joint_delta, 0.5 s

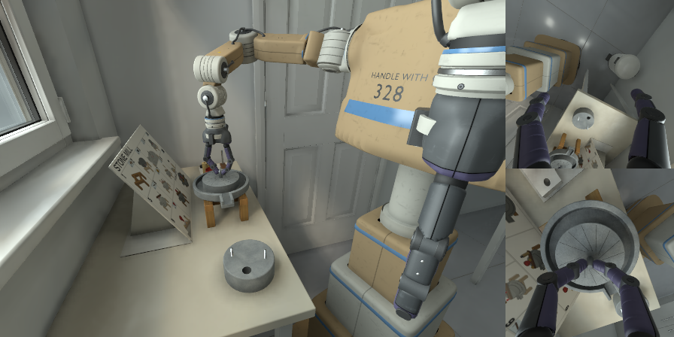R joints 106 60 -122 103 -71 4 -1, 355 -424 150, 0 0 -100, -68 73 0, 7, tips 0 -12 146, 0 12 146. L joints 125 17 -112 105 -70 28 14, 369 160 297, 0 0 -100, 95 30 0, 126, tips 0 73 146, 0 -72 147. Torso joints 576. Base. Camera 601 226 469, -45 -79 -42, -86 51 -3

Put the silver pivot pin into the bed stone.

R487499498495511493497493t500509497i500487495 Lt500501500i500499500 B500500500
